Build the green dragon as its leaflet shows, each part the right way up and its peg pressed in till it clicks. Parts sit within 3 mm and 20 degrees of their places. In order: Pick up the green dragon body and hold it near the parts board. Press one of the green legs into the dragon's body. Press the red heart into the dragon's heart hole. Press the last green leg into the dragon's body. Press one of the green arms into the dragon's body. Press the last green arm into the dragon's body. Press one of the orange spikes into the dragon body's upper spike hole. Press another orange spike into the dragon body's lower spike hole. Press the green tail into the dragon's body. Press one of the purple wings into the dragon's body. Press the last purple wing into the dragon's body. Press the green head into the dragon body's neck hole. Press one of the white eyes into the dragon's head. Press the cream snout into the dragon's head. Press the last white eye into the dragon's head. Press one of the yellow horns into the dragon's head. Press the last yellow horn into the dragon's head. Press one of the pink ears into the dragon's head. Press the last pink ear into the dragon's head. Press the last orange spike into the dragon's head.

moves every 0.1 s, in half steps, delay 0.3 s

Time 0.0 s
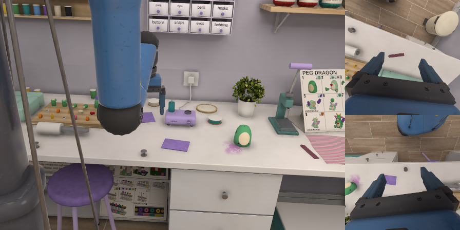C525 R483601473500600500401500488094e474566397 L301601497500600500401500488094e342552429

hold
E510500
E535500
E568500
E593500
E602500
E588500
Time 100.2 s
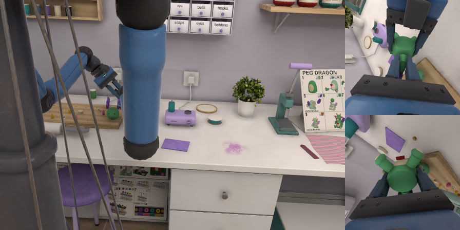C525 R460626551490554583435560453072e483600424 L451616552565576501433558453021e392592477

L515510492
L517510490
L517510490
L517508490
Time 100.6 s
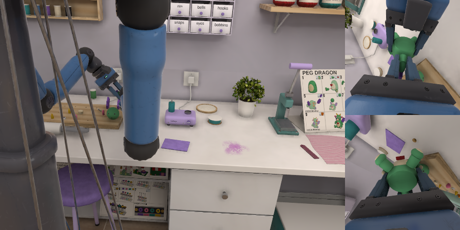C525 R461626550491555583435560453071e483600423 L452618552564576501433557453021e392593477

hold
hold
hold
L507502495500500498500
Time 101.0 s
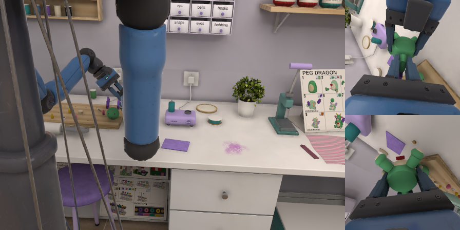C525 R461627550491555583435560453071e483600423 L453618551564577502433557453021e393593476

L500496498500500500500
L496494500502498502500
L494492501502498502512
hold
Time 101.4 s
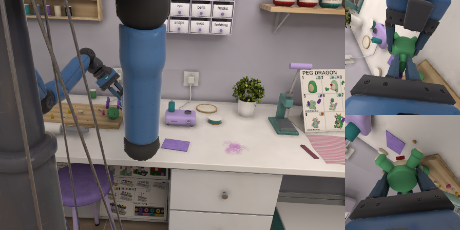C525 R461626550491555583435560453071e483600423 L453618551564577502433557453021e393593476

L500498500
hold
hold
hold
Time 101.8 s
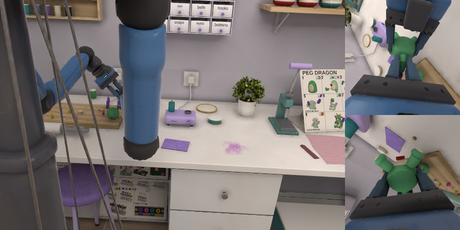C525 R460625551490554583435560453072e483600424 L452617552563577503433557453025e392593476

L498496498
L492492503
L483488508
L469478514
L458468519
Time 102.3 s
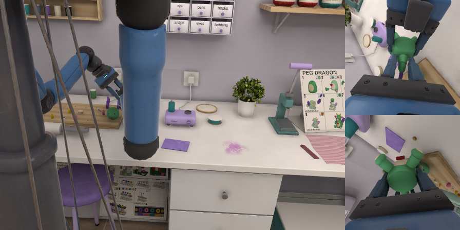C525 R460626551490554583435560453072e483600424 L451617552563577503433557453033e392593476

L455466526500500502500
R501498496501498496500 L456472532503502506490
R505498491502492488500 L466494549512504517500
R510500487503484477500 L478520565522508530500
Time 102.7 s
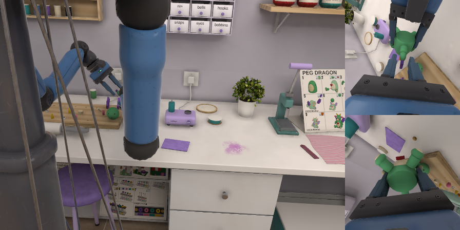C525 R460626551490554583435560453071e483600424 L444611556563578504433557453033e391592479

R514500484504478467500 L492546580531514542500
R514500482505472461500 L503564590539520552500
R512500480507470461500 L507564588539524556500
R510500481505472461500 L504556578539526556500
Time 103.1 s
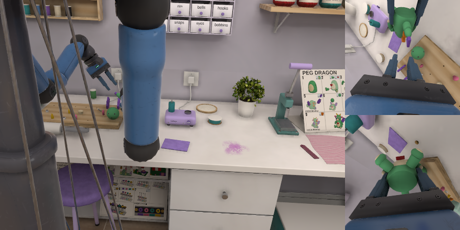C525 R461626549490555583448568449071e484600422 L437612568550586510422550463023e391588487

R508498485506476465500 L502546566536526550500
R506498487505480473500 L503536554532526544500
R505498489504486481500 L503524538522520534500
R503498494502492488500 L503514522515514520500
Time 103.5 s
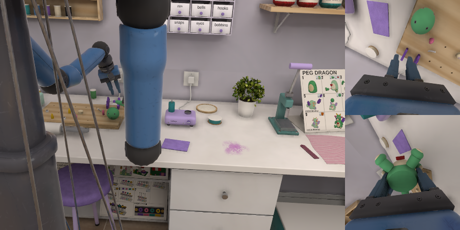C525 R464626545488555583482581444071e485601418 L438626587517594530403521490023e400581494

R501498496503496494500 L501506510509508509500
R500496498 L500502502
hold
hold
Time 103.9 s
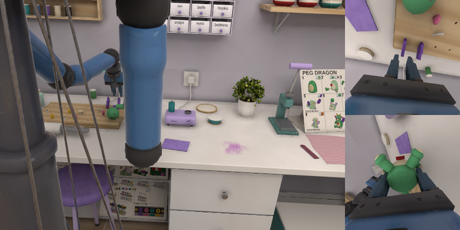C525 R465627543487555583498583445072e485601416 L439631594502591542400500505023e406578496

hold
hold
L500506498
L500516498
L500532498
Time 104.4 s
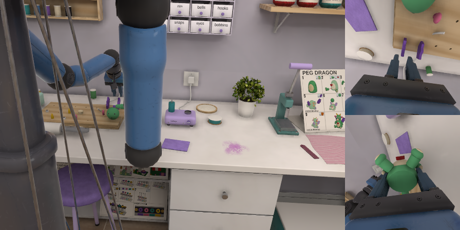C525 R465627543487554583499584445072e485601416 L439631594502591542400500505023e406578496

L500542498
L500548498
L500546498500502500500
L500534498
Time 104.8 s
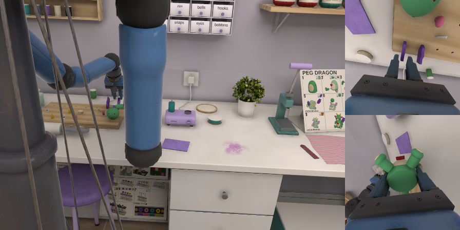C525 R465627543487554583499584445072e485601416 L439637594502591542400500505023e406578496

L500520500500500500477
L500508500500500500500
hold
hold
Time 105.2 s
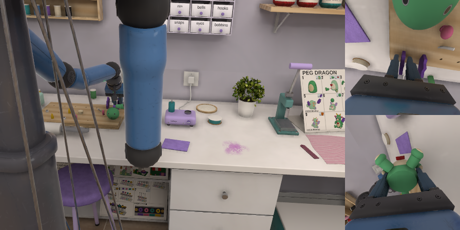C525 R465627543487554583499584445072e485601416 L439646594503591542400500506023e406577497

hold
hold
hold
L500492500
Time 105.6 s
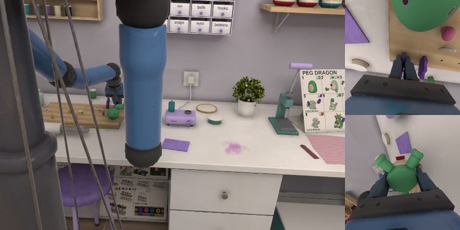C525 R465627543487554583499584445072e485601416 L439646594502591542400500506012e406576497

L500484500
L500476498
L500468496
L501462494496498497500
L506462487489494491500
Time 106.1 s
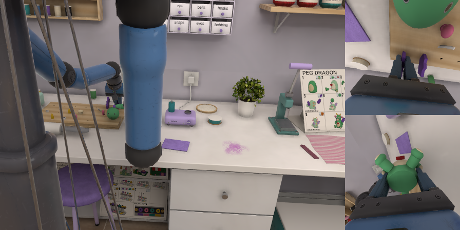C525 R465627543487554583499584445072e485601416 L439644594502591542400500506012e406577497

L511466474480490482500
L515468462469486476500
L522468449460484469500
L529464438451484462500
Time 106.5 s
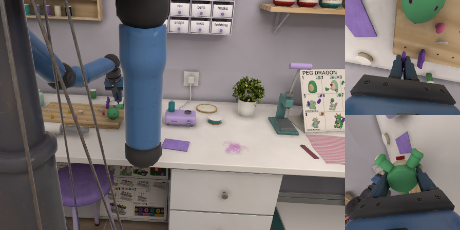C525 R465627543487554583499584445072e485601416 L440636592506593537400505503012e406577496

L529458428446486458500
L530452420442490457500
L530456420445492461500
L531462428453496465500
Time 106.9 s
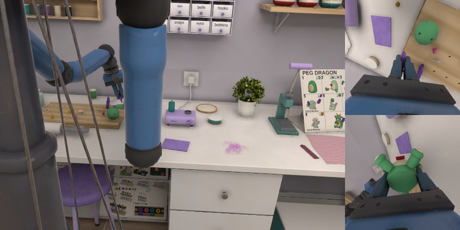C525 R465627543487554583499584445072e485601416 L445629580527596508405528485012e403576499

L529476440467498476500
L525492455480500486500
L517502472491500493500
L510506485
